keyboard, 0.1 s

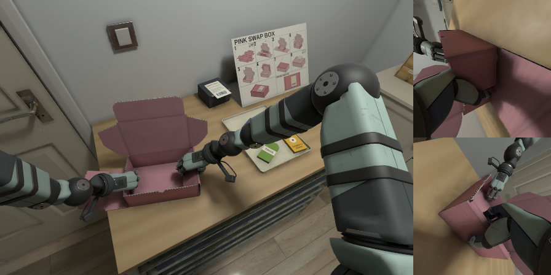R -53 594 362, -16 97 17, -98 -14 -13, 41, tips 12 11 105, 17 65 105, 3 65 105, -11 61 102. L -259 616 348, -19 75 63, -98 -11 -17, 0, tips 10 -30 104, 18 -39 104, 5 -40 103, -10 -40 102. Base. Head -14 49. Camera 636, 0 75 66, 100 0 0

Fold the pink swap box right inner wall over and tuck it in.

R> d1 f1 i1 x10 thumb 0 2 0 index 0 -2 0 middle 0 -1 0
